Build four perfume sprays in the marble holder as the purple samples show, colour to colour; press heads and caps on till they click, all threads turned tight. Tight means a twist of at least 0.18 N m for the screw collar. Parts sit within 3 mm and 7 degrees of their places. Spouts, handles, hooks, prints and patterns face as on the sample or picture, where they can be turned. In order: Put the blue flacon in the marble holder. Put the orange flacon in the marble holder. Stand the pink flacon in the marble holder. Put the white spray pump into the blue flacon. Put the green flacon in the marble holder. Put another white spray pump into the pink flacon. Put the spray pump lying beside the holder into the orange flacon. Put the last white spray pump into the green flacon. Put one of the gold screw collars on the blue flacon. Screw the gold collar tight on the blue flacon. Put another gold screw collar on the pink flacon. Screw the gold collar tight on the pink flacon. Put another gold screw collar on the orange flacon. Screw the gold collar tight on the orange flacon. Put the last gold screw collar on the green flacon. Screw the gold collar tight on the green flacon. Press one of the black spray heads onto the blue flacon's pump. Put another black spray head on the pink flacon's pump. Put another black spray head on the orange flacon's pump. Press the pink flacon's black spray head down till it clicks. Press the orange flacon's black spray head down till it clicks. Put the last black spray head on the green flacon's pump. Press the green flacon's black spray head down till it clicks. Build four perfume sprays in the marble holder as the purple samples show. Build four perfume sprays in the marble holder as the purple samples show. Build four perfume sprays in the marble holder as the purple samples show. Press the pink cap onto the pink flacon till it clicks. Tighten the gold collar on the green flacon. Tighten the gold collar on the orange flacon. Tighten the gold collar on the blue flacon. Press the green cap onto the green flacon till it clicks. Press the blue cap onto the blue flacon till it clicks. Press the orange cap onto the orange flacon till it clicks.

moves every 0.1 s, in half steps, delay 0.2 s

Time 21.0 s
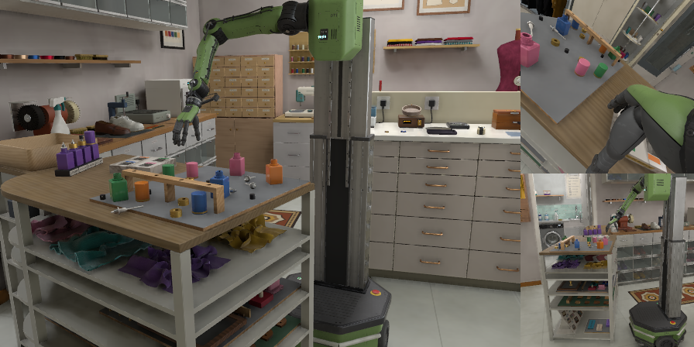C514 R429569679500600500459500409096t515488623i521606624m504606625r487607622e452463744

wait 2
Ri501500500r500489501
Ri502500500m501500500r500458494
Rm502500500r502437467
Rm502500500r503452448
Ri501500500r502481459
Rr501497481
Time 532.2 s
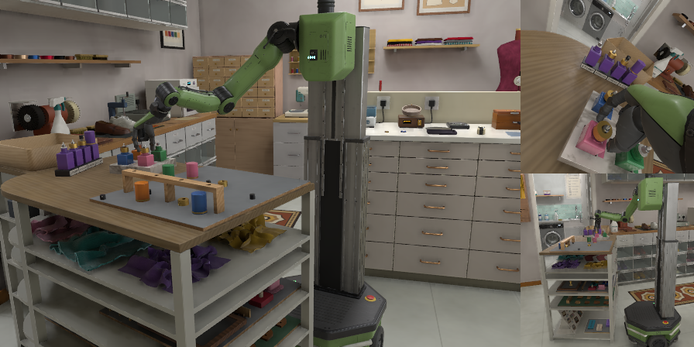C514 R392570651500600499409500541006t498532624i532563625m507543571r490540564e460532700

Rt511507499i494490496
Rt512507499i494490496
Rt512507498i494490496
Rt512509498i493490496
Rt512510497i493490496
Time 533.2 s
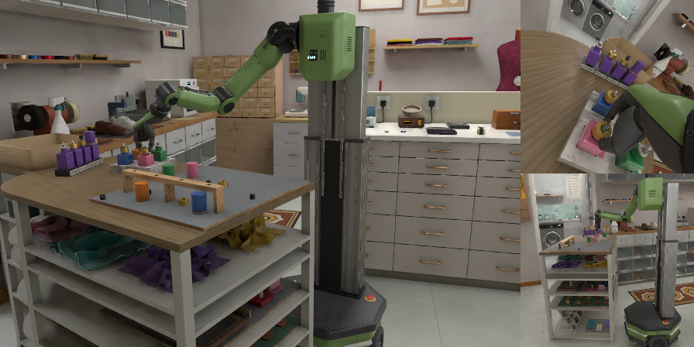C514 R392571651500600500409500541011t513528624i518565625m507543571r490540564e460532700

Rt500495500i500506500
Rt497495500i502505500
Rt492498500i507502500
Rt486503500i513497500
R500502500t484507500i514493500
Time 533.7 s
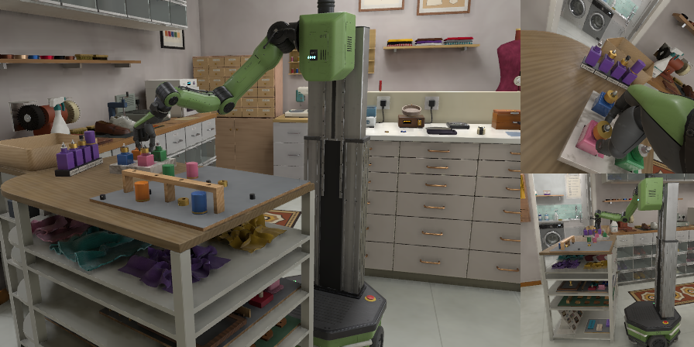C514 R393570651500600499409500541019t514524624i516571625m507543571r490540564e460532700

Rt490509499i510492499
Rt499510499i502491499
Rt507512499i495488498
Rt511513498i492486496
Rt511508500i493490497
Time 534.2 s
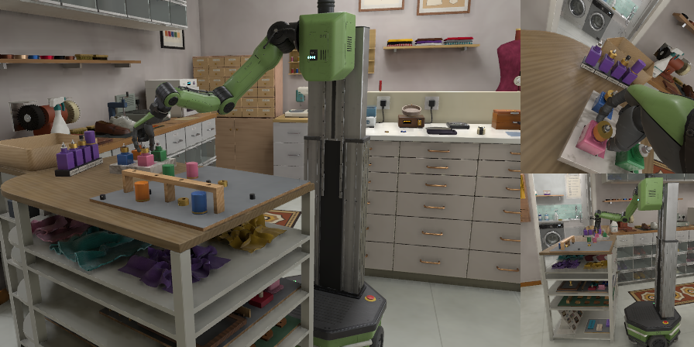C514 R392571651500600499409500541003t499534624i532561625m507543571r490540564e460532700

Rt511507499
Rt512507499i494490496
Rt512508498i493490496
Rt512509497i492490495
Rt513511496i493489495
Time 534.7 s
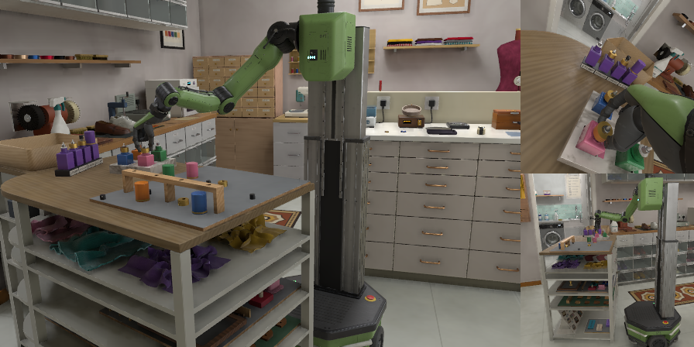C514 R392571651500600499409500541006t503532624i528562626m507543571r490540564e460532700

Rt512512496i494488496
Rt511513495i496488496
Ri497487496
Rt502498500i497502500
Rt500495500i499505500
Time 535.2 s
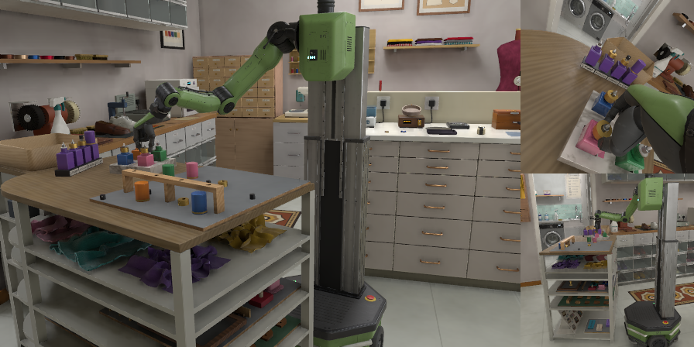C514 R392571651500600500409500541012t515528624i517566625m507543571r490540564e460532700

Rt499495500i500505500
Rt495497500i505503500
Rt488501500i511499500
Rt484506500i514494500
Rt486508500i512492500
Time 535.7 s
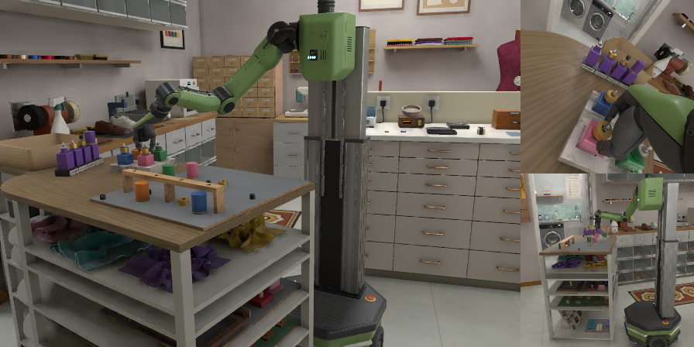C514 R392571651500600499409500541019t512523624i518571625m507543571r490540564e460532700

Rt495509500i505492500
Rt505512499i498489498
Rt511514498i493486496
Rt512508500i493489497
Rt511507500
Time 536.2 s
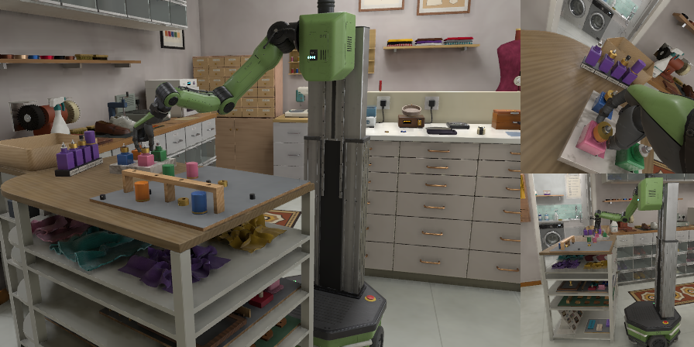C514 R392571651500600499409500541002t500535624i531560625m507543571r490540564e460532700

Rt511507499i493490496
Rt511508498i493490496
Rt512509497i493490495
Rt512510496i493489495
Rt512512496i493489496
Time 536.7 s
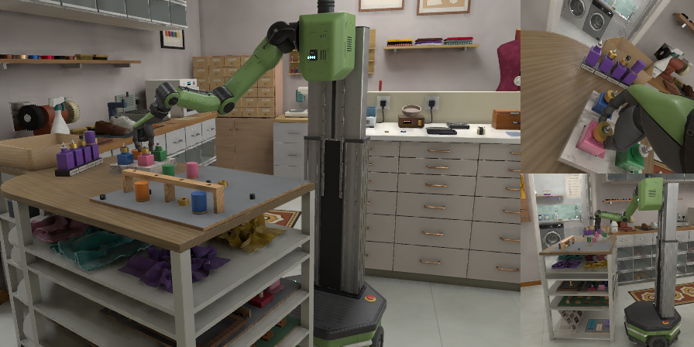C514 R392571651500600499409500541007t504531625i526563626m507543571r490540564e460532700

Rt511513496i494488496
Rt509514495
Rt503499499i497501500
Rt501497499i499504500
Rt500495500i499505500
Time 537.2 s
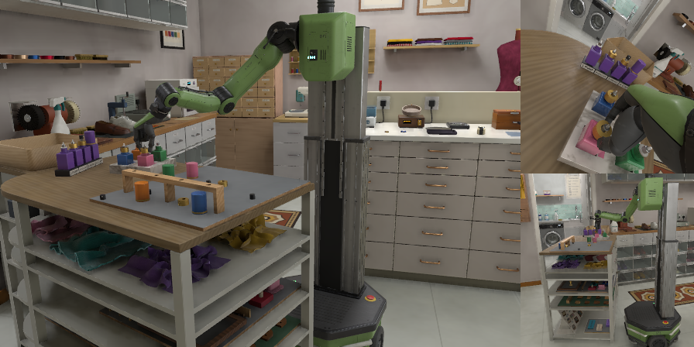C514 R392571651500600500409500541012t515528624i516566625m507543571r490540564e460532700

Rt497497500i502504500
Rt491499500i508501500
Rt485504500i514496500
Rt485508500i514492500
Rt491509500i508492500
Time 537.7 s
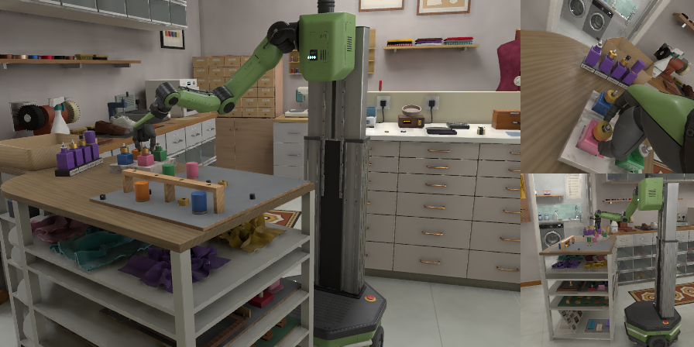C514 R392571651500600499409500541019t509524624i521571625m507543571r490540564e460532700

Rt501510500i500490499
Rt509513499i494487497
Rt511513498i493486496
Rt512507499i494490496
Ri493490496
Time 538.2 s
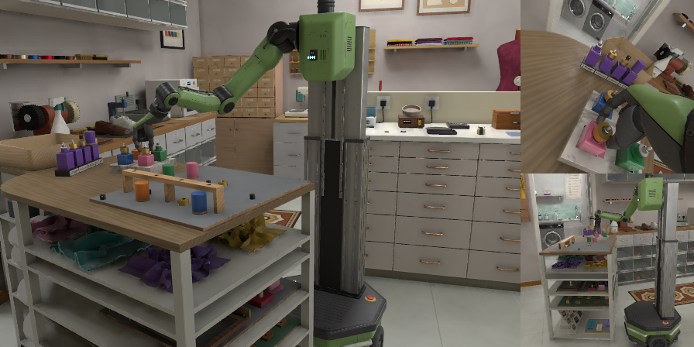C514 R392571651500600499409500541002t500536624i530561625m507543571r490540564e460532700

Rt512507499i493490496
Rt512509498i493490496
Rt512510497i493490496
Rt512511496i493489496
Rt512512496i494488496
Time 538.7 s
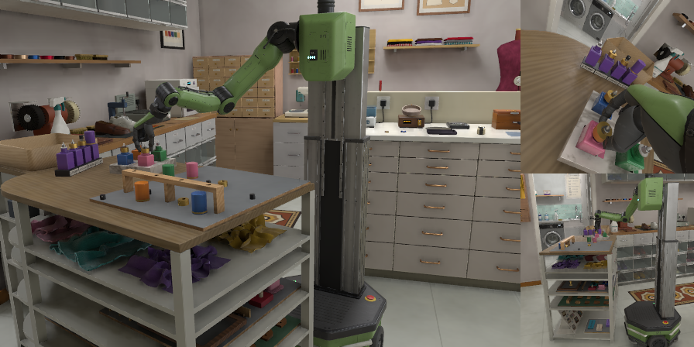C514 R392571651500600499409500541008t505531625i525564626m507543571r490540564e460532700

Ri496487496
R501500498t508514495i498487496
Rt501498499i498503499
Rt500495500i499506500
R500500500t498495500i500505500
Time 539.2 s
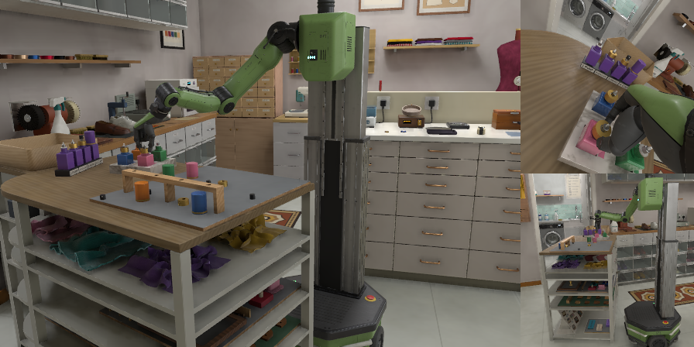C514 R392571651500600499409500541012t516528624i515566625m507543571r490540564e460532700

Rt494498500i506502500
Rt487502500i512498500
Rt484507500i515494500
Rt488509500i511492500
Rt497509499i503491499
